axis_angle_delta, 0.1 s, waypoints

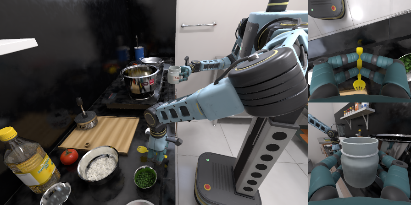R 440 -46 208, 47 88 0, 88 -47 0, 71, tips 19 -43 130, 19 45 132, -19 45 131, -19 -43 131. L 414 396 25, 0 0 -100, 6 100 0, 2, tips 19 9 108, 19 -9 108, -19 -8 109, -19 8 108. Base. Camera 291 756 535, 29 -79 -54, -95 -31 -5

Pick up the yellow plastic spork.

right position: -0.1 0.2 0.0; rotation: -0.47 -0.88 0.00 12.0; gripper: 5.7; thumb: 0.0 3.1 -0.7; index: 0.0 -4.7 -1.4; middle: 0.0 -4.7 -1.4; ring: 0.0 4.6 -1.3
left position: -0.3 -0.6 8.0; gripper: 0.0; thumb: 0.0 -0.5 -0.4; index: 0.0 0.8 -0.6; middle: 0.0 0.5 -0.4; ring: 0.0 -0.5 -0.3
base: 0.0 0.0 0.0
